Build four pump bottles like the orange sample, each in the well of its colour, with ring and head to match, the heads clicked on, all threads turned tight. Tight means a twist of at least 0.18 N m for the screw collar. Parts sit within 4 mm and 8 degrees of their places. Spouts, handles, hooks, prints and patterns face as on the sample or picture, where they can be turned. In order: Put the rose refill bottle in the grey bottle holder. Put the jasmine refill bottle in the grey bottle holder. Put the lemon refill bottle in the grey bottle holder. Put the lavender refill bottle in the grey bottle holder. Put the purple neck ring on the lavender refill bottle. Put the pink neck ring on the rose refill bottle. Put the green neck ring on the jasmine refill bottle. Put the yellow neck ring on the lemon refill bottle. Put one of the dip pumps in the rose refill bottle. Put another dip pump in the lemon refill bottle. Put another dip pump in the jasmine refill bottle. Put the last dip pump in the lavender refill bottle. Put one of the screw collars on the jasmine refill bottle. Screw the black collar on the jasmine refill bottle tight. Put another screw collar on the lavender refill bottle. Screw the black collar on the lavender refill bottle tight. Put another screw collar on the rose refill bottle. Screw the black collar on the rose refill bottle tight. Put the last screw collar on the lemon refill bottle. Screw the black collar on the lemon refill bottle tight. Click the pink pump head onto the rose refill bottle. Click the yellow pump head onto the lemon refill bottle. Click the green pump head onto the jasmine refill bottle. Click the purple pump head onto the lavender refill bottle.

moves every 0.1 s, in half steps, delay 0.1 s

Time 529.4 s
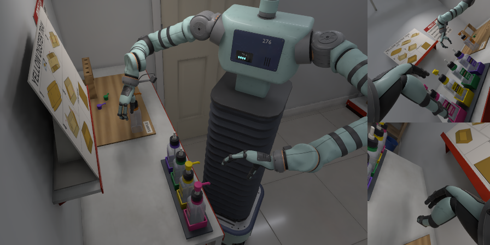C541 R448667456497600500459499409031t513518605i518561606m503561606e461637550 L545664383446584507582554484081t513510603i518415605m504411605e649607393

R445522586500516500500
R445522586501516502500
R447524586501516502500e536504553
R449524587501516502500e539510548
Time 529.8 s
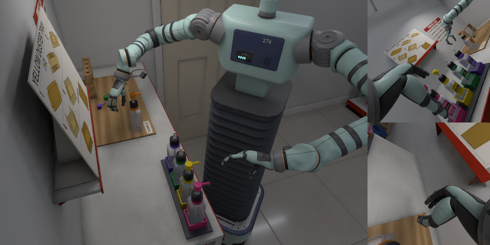C541 R435672475498600501448500414031t513518605i518561606m503561606e468635565 L545664383446584507582554484081t513510603i518415605m504411605e649607393

R450524589500518500500
R452524587500518500500
R454526588501518502500
R456526589501518502500
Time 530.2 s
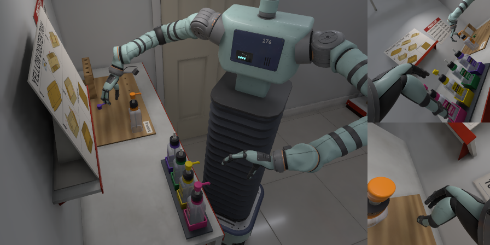C541 R424678494499600500437500422031t513518605i518561606m503561606e477637575 L545664383446584507582554484081t513510603i518415605m504411605e649607393

R456526589500518500500
R457526591500518500500
R458528592500520500500e526512514
R460528591500522500500e524514509
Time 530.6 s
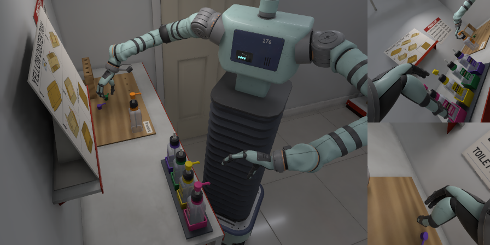C541 R413685515499600500427500431031t513518605i518561606m503561606e484637581 L545664383446584507582554484081t513510603i518415605m504411605e649607393

R463528591501522502500
R464530590501524502500
R466532588500528500500
R471530579500530500500
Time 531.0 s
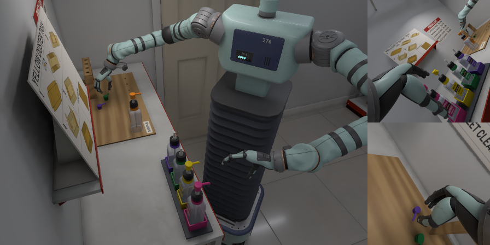C541 R405692535499600500417500445031t513518605i518561606m503561606e488640583 L545664383446584507582554484081t513510603i518415605m504411605e649607393

R476528564501532502500
R486520539501528502500
R496512517500520500500
R501504504500510500500
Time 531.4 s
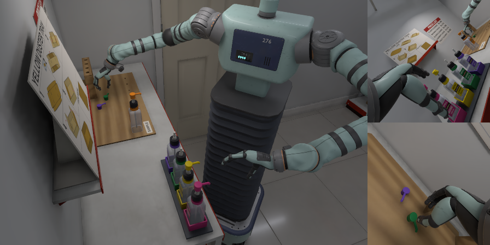C541 R399699550499600500406500465031t513518605i518561606m503561606e489642582 L545664384446584507582554484081t513510603i518415605m504411605e649607393

R502498499
hold
hold
hold
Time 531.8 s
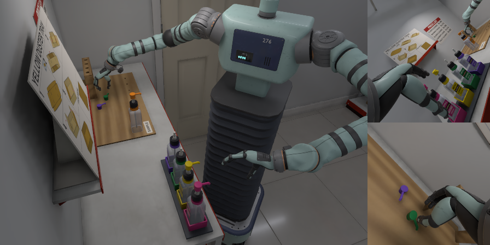C541 R399700550500600500405500469031t513518605i518561606m503561606e489643581 L545664383446584507582554484081t513510603i518415605m504411605e649607393

hold
R504494499
R506494498
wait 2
R500518500
